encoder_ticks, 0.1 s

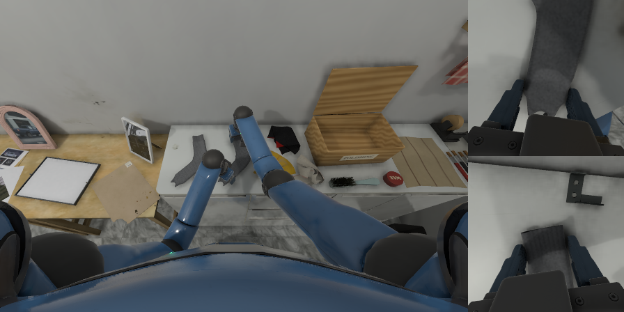R joints -18 37 58 0 -81 1, 671 -19 15, 23 7 -97, 29 -96 0, 61. L joints -24 2 110 4 -99 -14, 450 36 15, 19 -15 -97, -62 -78 0, 63. Torso joints 638. Base. Head 0 58. Camera 99 0 752, 53 0 -85, 0 -100 0
1838,2471,2712,2044,1122,2065,61,1775,2075,3302,2089,921,1892,63,638,0,0,2048,2049,2707

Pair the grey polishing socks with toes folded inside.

1838,2473,2706,2044,1125,2065,58,1776,2075,3300,2089,923,1889,61,637,0,0,2048,2049,2707
